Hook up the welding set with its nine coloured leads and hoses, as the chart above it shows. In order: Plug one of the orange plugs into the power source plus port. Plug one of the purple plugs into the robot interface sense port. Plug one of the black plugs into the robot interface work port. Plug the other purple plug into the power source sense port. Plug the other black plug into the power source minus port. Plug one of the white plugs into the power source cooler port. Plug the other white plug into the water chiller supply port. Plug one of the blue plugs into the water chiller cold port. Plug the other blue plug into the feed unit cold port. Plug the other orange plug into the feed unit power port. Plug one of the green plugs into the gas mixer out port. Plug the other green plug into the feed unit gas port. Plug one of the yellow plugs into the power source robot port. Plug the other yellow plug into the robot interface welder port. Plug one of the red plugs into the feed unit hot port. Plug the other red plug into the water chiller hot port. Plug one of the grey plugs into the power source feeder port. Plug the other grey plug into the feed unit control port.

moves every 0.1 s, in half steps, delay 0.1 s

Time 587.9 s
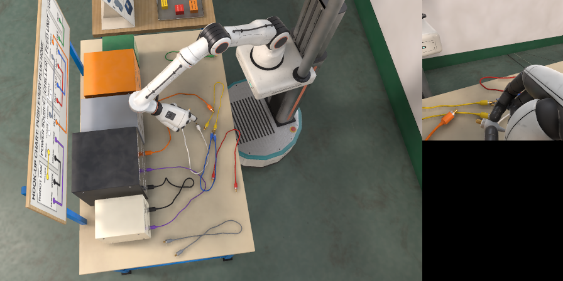C568 R482892448530586541580501440000t524551655i526580657m509564589r485561580l469559572e514794483

R484494517498560502500
R484494517498560502500
R484494517498560502500
R486494518498558502500
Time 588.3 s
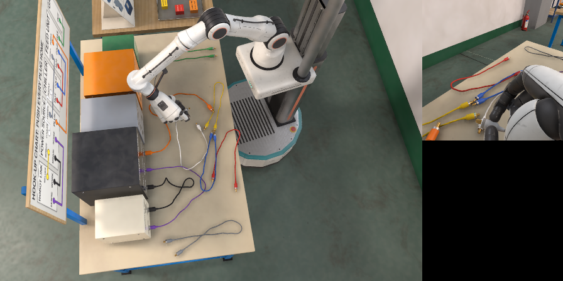C568 R479891450545586523545501411000t524551655i526580657m509564589r485561580l469559572e513786495

R486494518500558502500
R486494518500558502500
R487496516499558504500
R487496516499560504500
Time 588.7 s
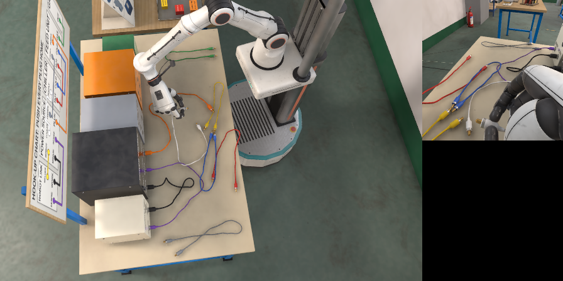C568 R476890452551586502503501400000t524551655i526580657m509564589r485561580l469559572e517776505

R487496516500560502500
R489496514500558502500
R489498512502558502500
R489496512501558504500
